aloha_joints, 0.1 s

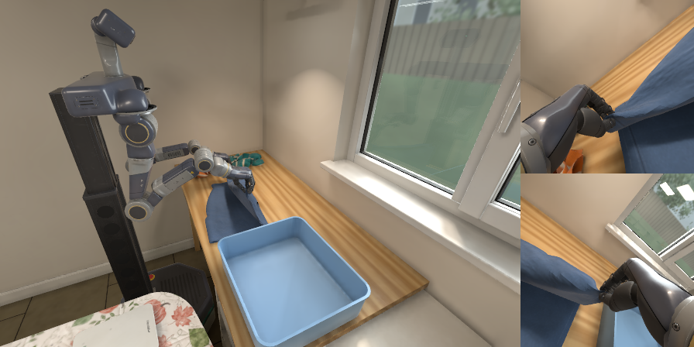R joints 8 -7 9 128 14 -69 -14, 429 -252 1021, 27 0 -96, 96 0 27, 0, tips 16 36 125, 20 50 126, 4 48 125, -12 47 122, -28 49 109. L joints -4 -10 -3 106 -8 -43 10, 469 167 905, 28 0 -96, -96 0 -28, 1, tips 16 -37 125, 22 -54 126, 4 -53 126, -13 -47 122, -28 -49 109. Torso joints 693. Base. Camera 121 -1059 1542, 37 81 -46, 91 -42 0
[-0.066, -0.179, -0.051, 1.852, -0.148, -0.753, 0.172, 0.01, 0.016, -0.037, 0.125, 0.022, -0.054, 0.126, 0.004, -0.053, 0.126, -0.013, -0.047, 0.122, -0.028, -0.049, 0.109, 0.137, -0.126, 0.150, 2.234, 0.252, -1.212, -0.250, 0.00, 0.016, 0.036, 0.125, 0.020, 0.050, 0.126, 0.004, 0.048, 0.125, -0.012, 0.047, 0.122, -0.028, 0.049, 0.109, 0.693, 0.000, 0.000, 0.000]

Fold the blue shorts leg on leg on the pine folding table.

[-0.063, -0.239, -0.053, 1.849, -0.172, -0.643, 0.195, 0.00, 0.019, -0.068, 0.111, 0.019, -0.034, 0.118, 0.005, -0.043, 0.121, -0.012, -0.047, 0.121, -0.027, -0.049, 0.109, 0.154, -0.325, 0.175, 2.259, 0.359, -1.006, -0.335, 0.00, 0.019, 0.067, 0.110, 0.019, 0.032, 0.117, 0.005, 0.042, 0.121, -0.012, 0.047, 0.122, -0.028, 0.049, 0.109, 0.693, 0.000, 0.000, 0.000]
